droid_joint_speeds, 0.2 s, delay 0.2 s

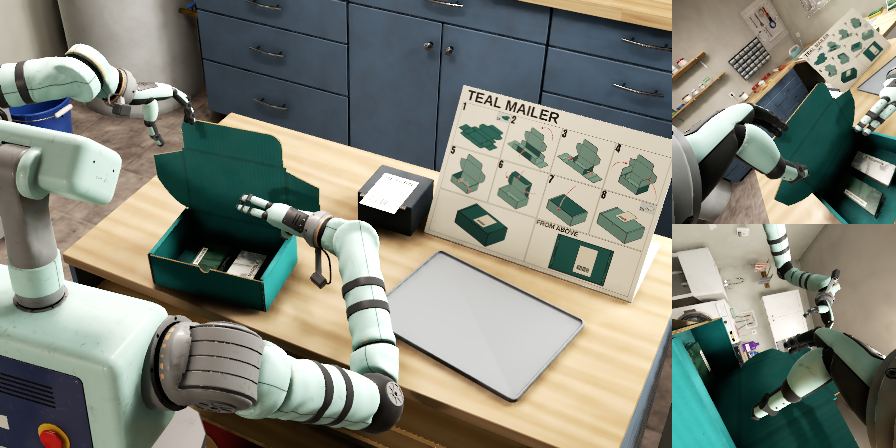R joints 36 36 -16 96 131 -61 -71, 525 -83 148, 45 70 -55, -22 68 70, 81, tips 12 -10 103, 18 89 104, 4 90 105. L joints 103 66 -69 108 100 -67 71, 527 74 309, 11 -24 -96, -90 39 -20, 56, tips 13 -5 105, 18 -74 106, 3 -73 105. Torso joints 257. Base. Camera -663 -680 1178, 73 28 -62, 34 -94 -2

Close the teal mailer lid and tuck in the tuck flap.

[-0.13, -0.47, 0.31, -0.31, 0.31, -0.16, -0.69, 0.00, 0.000, 0.000, 0.000, 0.000, 0.000, 0.000, 0.000, 0.000, 0.000, 0.16, -0.86, -0.09, -0.92, -0.18, -0.02, 0.07, 0.31, 0.000, 0.000, 0.000, 0.000, 0.000, 0.000, 0.000, 0.000, 0.000, 0.000, 0.000, 0.000, 0.00]
